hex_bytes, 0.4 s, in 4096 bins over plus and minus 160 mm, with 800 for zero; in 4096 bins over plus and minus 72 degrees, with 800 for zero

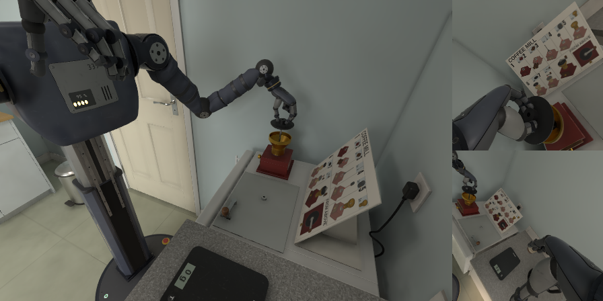R -202 60 301, 0 100 0, 100 0 -3, 96, tips 15 -12 123, 21 106 124, 4 106 125, -13 107 122, -28 104 102. L 240 375 817, 0 100 -1, -91 0 42, 21, tips 16 -28 124, 24 -64 125, 7 -64 125, -10 -43 56, -22 -42 51. Base. Camera 626, 0 54 84, 100 0 0

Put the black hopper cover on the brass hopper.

80080080080080080000080080080080080080080080080080080080080080080080580A8777FE7E9801EE1800800800800800800800800800800800800800800800800800800
